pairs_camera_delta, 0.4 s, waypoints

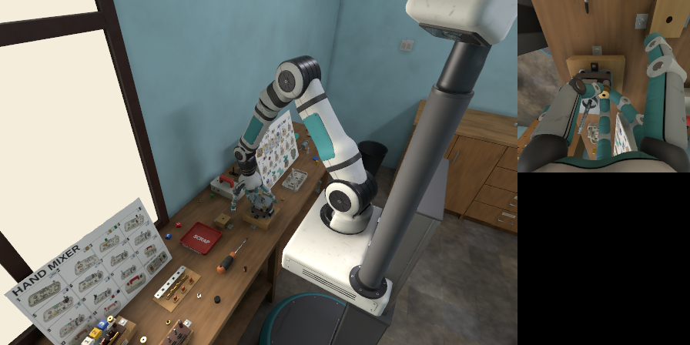R -25 121 1232, 11 81 57, -7 -57 82, 11, tips 0 -13 145, 89 -29 145, 11 9 146, -6 12 145, -95 -31 142. Base. Camera 958, 2 -80 -60

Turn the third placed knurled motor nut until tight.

position x=+1 y=-1 z=-1 rotation rx=-0.4 ry=+1.0 rz=+0.5 grip=-11 thumb thumb_x=+0 thumb_y=+11 thumb_z=-6 index index_x=+1 index_y=+0 index_z=+0 middle middle_x=-9 middle_y=-8 middle_z=-6 ring ring_x=+5 ring_y=-9 ring_z=-5 little little_x=+5 little_y=+2 little_z=+2 | base forward=+0 left=+0 turn_left=+0.0
